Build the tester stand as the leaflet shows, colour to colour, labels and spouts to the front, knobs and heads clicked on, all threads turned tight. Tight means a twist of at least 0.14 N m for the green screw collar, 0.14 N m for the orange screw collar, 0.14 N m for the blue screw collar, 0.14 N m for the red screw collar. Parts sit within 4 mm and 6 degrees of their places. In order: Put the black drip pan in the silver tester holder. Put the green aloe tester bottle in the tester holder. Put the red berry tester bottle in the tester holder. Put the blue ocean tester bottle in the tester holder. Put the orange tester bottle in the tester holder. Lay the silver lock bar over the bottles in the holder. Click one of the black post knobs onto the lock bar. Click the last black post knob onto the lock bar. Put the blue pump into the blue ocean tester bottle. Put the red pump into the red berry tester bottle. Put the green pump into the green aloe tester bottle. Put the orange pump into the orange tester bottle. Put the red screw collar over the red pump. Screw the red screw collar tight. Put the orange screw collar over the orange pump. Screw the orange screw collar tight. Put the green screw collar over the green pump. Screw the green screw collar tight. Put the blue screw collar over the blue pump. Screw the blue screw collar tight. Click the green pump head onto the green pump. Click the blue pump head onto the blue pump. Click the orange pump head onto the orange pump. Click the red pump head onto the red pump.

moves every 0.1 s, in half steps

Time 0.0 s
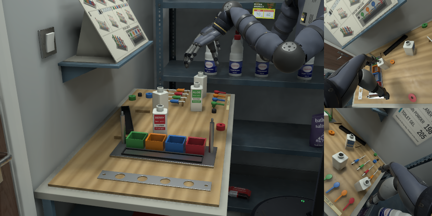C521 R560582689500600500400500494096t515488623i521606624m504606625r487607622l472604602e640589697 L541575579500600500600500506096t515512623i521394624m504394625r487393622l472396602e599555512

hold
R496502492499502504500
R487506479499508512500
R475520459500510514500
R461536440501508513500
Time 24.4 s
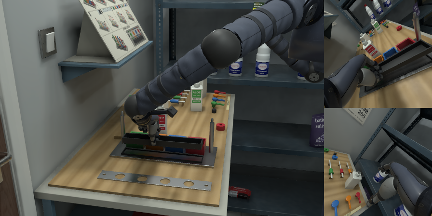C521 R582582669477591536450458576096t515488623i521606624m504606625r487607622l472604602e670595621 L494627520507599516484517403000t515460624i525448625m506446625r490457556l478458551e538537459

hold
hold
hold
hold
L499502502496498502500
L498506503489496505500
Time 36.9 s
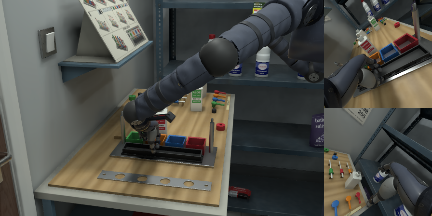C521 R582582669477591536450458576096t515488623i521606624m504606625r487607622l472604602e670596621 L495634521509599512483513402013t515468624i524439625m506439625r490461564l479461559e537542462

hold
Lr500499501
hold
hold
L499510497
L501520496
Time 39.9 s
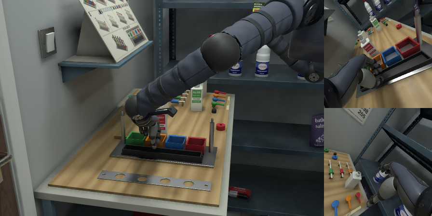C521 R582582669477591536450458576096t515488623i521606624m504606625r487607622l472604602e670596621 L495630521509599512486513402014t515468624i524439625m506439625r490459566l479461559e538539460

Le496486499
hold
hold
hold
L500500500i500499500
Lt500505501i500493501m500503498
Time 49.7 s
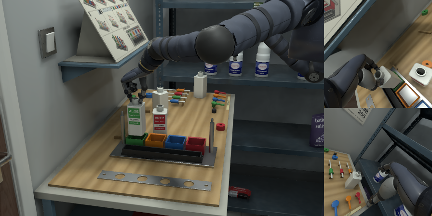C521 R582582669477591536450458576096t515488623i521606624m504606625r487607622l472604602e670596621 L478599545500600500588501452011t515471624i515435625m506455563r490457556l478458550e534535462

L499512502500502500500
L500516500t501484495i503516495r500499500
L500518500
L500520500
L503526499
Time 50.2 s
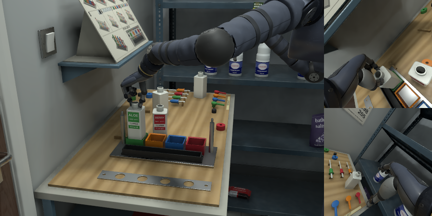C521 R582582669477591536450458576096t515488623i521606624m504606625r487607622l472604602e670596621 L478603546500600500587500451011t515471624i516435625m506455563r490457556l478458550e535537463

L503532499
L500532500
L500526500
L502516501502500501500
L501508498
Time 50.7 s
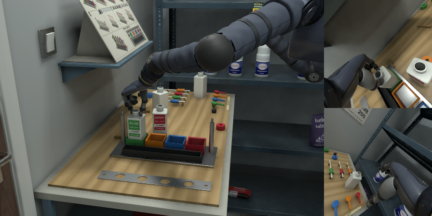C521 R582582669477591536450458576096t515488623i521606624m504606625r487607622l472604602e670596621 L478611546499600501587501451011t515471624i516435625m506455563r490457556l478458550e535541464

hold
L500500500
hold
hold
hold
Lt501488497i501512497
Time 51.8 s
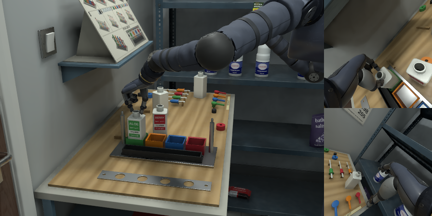C521 R582582669477591536450458576096t515488623i521606624m504606625r487607622l472604602e670596621 L479607546499600501586501449016t515474624i516432625m506455563r490457556l478458550e535539463

L518464517500524500500t500513500i499488500m500501505r500502504l500502504
L527482528500532500500m500502507r500501503l500501503
L532494531500536500500m500502508r500502507l501502506
L530498530500538500500i500497500m500500506r500500504l501501502
L527498528500538500500m500499505r500500504l501502503
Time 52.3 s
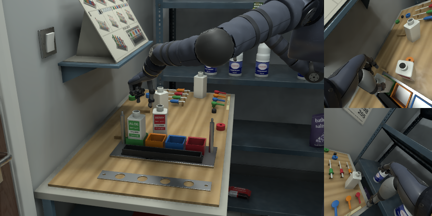C521 R582582669477591536450458576096t515488623i521606624m504606625r487607622l472604602e670596621 L486603553499600501566501425033t515487624i515420625m506457572r490459562l478461556e534537463

L525500524500536500500r500500502l501501503
L521502516498536499500r500500502
L517502514500538500500r500500502
L515502510501538498500
L513502506501536498500r500501501l500499501
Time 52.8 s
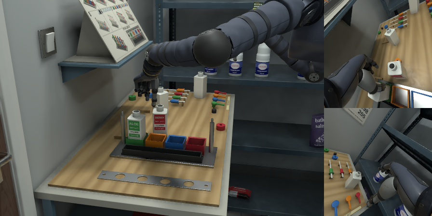C521 R582582669477591536450458576096t515488623i521606624m504606625r487607622l472604602e670596621 L491604557500600501536501407034t515487624i515420625m506456574r490459565l479462559e533538465

L512502508500536500500
L512502511500538500500r500501501
L517498514500538500500
L519496518500538500500
L520496521500538500500
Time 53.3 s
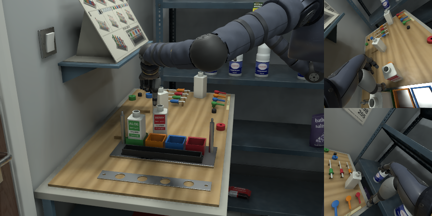C521 R582582669477591536450458576096t515488623i521606624m504606625r487607622l472604602e670596621 L495604561500600501501501400034t515487624i515420625m506456574r490460566l479461559e532541468

L523496523500538500500e488512526
L520498521499536502500
L516502516499534502500
L511510509500526500500
L504516505501516498500
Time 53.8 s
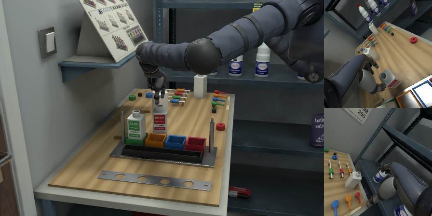C521 R582582669477591536450458576096t515488623i521606624m504606625r487607622l472604602e670596621 L500605565500600501471501404034t515487624i515420625m506456574r490460566l479461559e529545475

L502512501500508500500
hold
hold
hold
hold
L500516500t500495500i500505500
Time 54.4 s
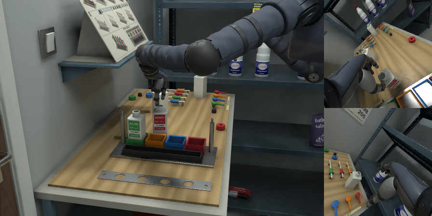C521 R582582669477591536450458576096t515488623i521606624m504606625r487607622l472604602e670596621 L500606565500600501469500405034t515487624i515420625m506456574r490460566l479461559e529546476

L500530500
L500534500i500505500
L500528500t500496500i500505500
L501516498i500505500
L501506498t500497500i500505500
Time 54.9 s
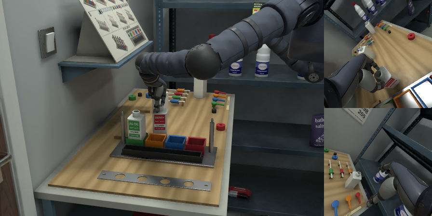C521 R582582669477591536450458576096t515488623i521606624m504606625r487607622l472604602e670596621 L500613565500600501469500405023t515481624i515428625m506456574r490460566l479461559e530549477

L500502500t500497500i500505500
Lt500496500i500505500
Li500505500
Lt500496500i500505500
Lt500497500i500505500
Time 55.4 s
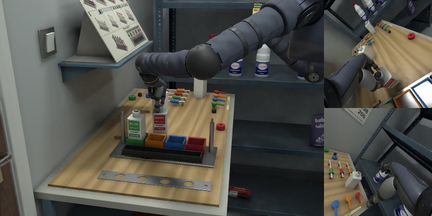C521 R582582669477591536450458576096t515488623i521606624m504606625r487607622l472604602e670596621 L500613565500600501469500405015t515476624i515435626m506456574r490460566l479461559e530549478

Lt500496500i500505500
Lt500501500i500502499
Lt501494499i501508498m500500499r500500499l500500499
Lt501487497i502513496m500500497r500500497l500500497
Lt501482495i502516494l501500497
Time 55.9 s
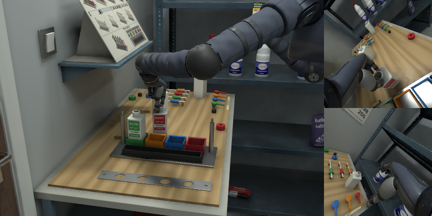C521 R582582669477591536450458576096t515488623i521606624m504606625r487607622l472604602e670596621 L500613565500600501469500405013t515475624i516438625m506456572r490460564l478461558e530549478

L503496499i502515495m500500497r500500497
L509476494498502499500t501482495i502516494m500500497r500500497l501499498
L520456484i503516495m500500497l501500498
L537444470500506500500m500500497r500500497l500500498
L554442455500510500500m500500497r500500497l500500498
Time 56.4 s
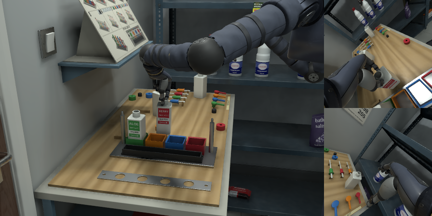C521 R582582669477591535450458576096t515488623i521606624m504606625r487607622l472604602e670596621 L506604561500600500466500406012t515474624i516437625m507456568r490460560l479460555e531544472

L560450442500510500500
L561464430501510498500t502483496i502517494m500500497r500499497l500499498
L562476426501510498500
L562486426499508497500m500500497l500499498
L564494430498508499500
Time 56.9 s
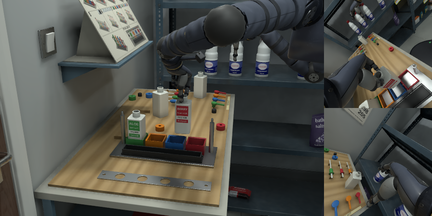C521 R582582669477591536450458576096t515488623i521606624m504606625r487607622l472604602e670596621 L523596541500600500458500409012t515474624i515437625m507456564r490459557l478459552e539523454

L561500437500510500500m500499498r500499499l500499499
L547508455501510498500
L531516472499506497500
L514514486r499498499
hold
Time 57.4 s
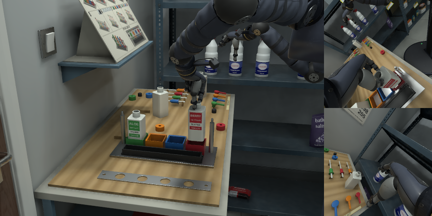C521 R582582669477591536450458576096t515488623i521606624m504606625r487607622l472604602e670596621 L532599532500600500453500412013t515474624i515437625m507455563r490457556l478458551e543509450

hold
L500498500500502500500
hold
hold
hold
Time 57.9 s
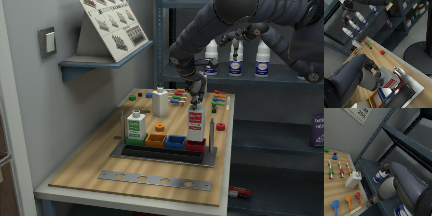C521 R582582669477591536450458576096t515488623i521606624m504606625r487607622l472604602e670596621 L532598532500600500452500412013t515474624i515437625m507455563r490457556l478458551e543510450

L501504503500498500500
L502506504500496500500
L503510502
L502514501
L500518500
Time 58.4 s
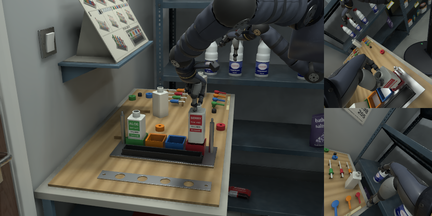C521 R582582669477591536450458576096t515488623i521606624m504606625r487607622l472604602e670596621 L532601533500600500453500412013t515474624i515437625m507455563r490457556l478458551e542511451

L500520500
L500528500
L501534503497500501500
L501532503
L499524502
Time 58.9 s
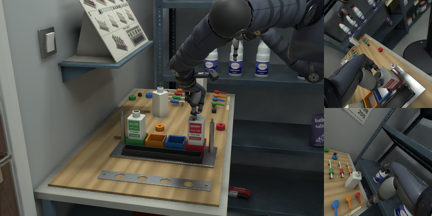C521 R582582669477591536450458576096t515488623i521606624m504606625r487607622l472604602e670596621 L532609533500600499453499412013t515474624i515437625m507455563r490457556l478458551e541517452

L500516500
L503508499
L500504500
L500500500
hold
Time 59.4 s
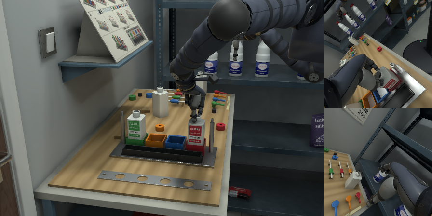C521 R582582669477591536450458576096t515488623i521606624m504606625r487607622l472604602e670596621 L532611533500600499453499412013t515474624i515437625m507455563r490457556l478458551e540519452

hold
hold
Lt501491498i501509498
L500498500t501500500i500501500
L500496500t500502500i500499500
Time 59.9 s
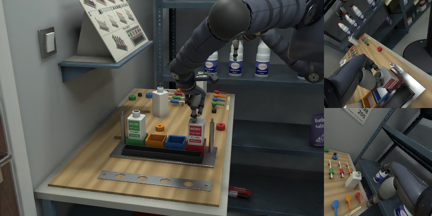C521 R582582669477591536450458576096t515488623i521606624m504606625r487607622l472604602e670596621 L532611533500600499453499412014t515475624i515436626m507455563r490457556l478458551e540519452

L499492502500498500500t500503500i500498500
L499478504500494500500t500503500i500496500
L498464511500490500500t500507500i500490500m500500502r500501502l500501501
L493468529500480500500t500512500i500485500m500503504r501504503l500500503
L488480547500470500500t500509500m500502508r500501505l500501503
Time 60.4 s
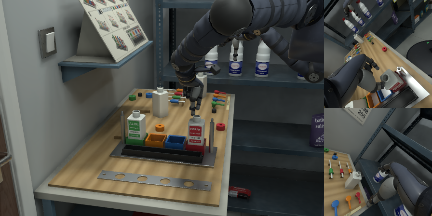C521 R582582669477591536450458576096t515488623i521606624m504606625r487607622l472604602e670596621 L531604538500600499465499407029t515485624i515424626m507457565r490459558l478459553e541516452

L484490559500464500500t500504500m500502508r500501503l501502506
L479494563500464500500m500500506r500499505
L481496564500464500500m499499504r500501505l500500503
L483494565500464500500r500501505l500500502
L483494565502462501500r500500502e483548529
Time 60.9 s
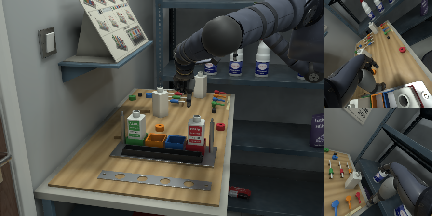C521 R582582669477591536450458576096t515488623i521606624m504606625r487607622l472604602e670596621 L526603555501600499498499400033t515486624i515420626m506457574r490460565l478460558e537529456

L479496563502462501500r500500501
L478498562502464501500l501500501
L478498562500464500500
L477498559500462500500
L477500557499462502500
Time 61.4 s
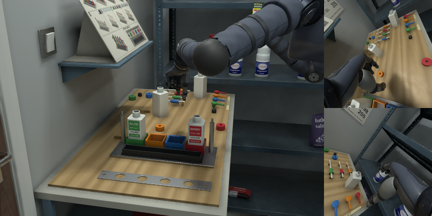C521 R582582669477591536450458576096t515488623i521606624m504606625r487607622l472604602e670596621 L520603572501600499533499406033t515486624i515420626m506457574r490460566l479461559e533544468

L478500555501464503500
L479500553502464501500
L477502552500464500500
L476502554499464502500
L477502557499464502500
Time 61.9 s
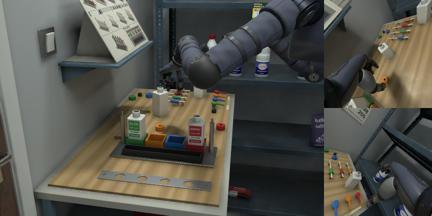C521 R582582669477591536450458576096t515488623i521606624m504606625r487607622l472604602e670596621 L513603587501600500563499422033t515486624i515420626m506457574r490460566l479461559e531558485

L477500557499464502500
L477500559501466503500
L479500560502466501500
L479500563500464500500
L478500565499464502500
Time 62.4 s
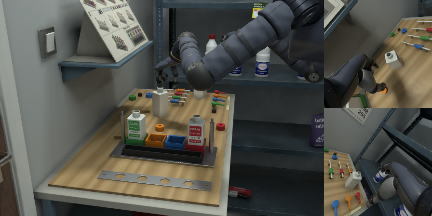C521 R582582669477591536450458576096t515488623i521606624m504606625r487607622l472604602e670596621 L507603604501600500585499448033t515486624i515420626m506457574r490460566l479461559e532567508

L479500568499464502500
L479500568499464502500
L482500563501464503500
L482502555502464501500
L484504545500466500500
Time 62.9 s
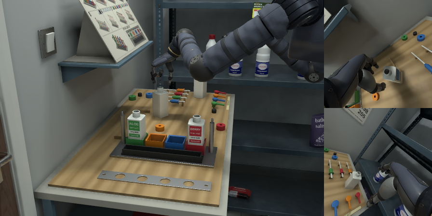C521 R582582669477591536450458576096t515488623i521606624m504606625r487607622l472604602e670596621 L501603621501600500598499480033t515486624i515420626m506456574r490460566l479461559e536567534

L489506534499470502500e513484559
L495510518501478503500
L498514506502486501500
L500510500
L500502500500498500500
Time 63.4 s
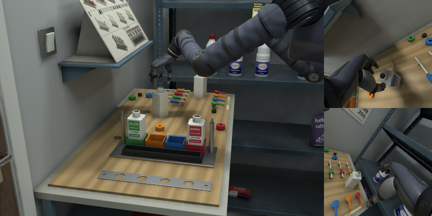C521 R582582669477591536450458576096t515488623i521606624m504606625r487607622l472604602e670596621 L500606624500600500600500495033t515486624i515420626m506457574r490460566l479461559e539566543

hold
L500500500
hold
hold
L500516500t500496500i500504500
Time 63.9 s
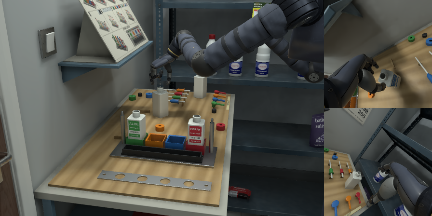C521 R582582669477591536450458576096t515488623i521606624m504606625r487607622l472604602e670596621 L500606624500600500600500495033t515486624i515420626m506457574r490460566l479461559e539566543

L500532500t500495500i500505500
L500534500t500495500i500505500
L500526500t500496500i500506500
L502516501t500496500i500506500
Lt500496500i500506500
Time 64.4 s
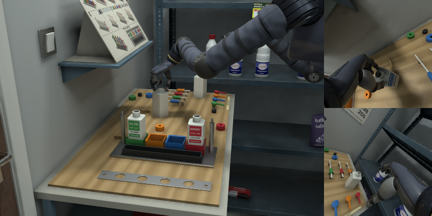C521 R582582669477591536450458576096t515488623i521606624m504606625r487607622l472604602e670596621 L500613625500600500600500495023t515480624i515428626m506457574r490460566l479461559e541568543

L500502500t500496500i500507500
Lt500496500i500507500
Lt500496500i500507500
Lt500496500i500507500
Lt500495500i500507500
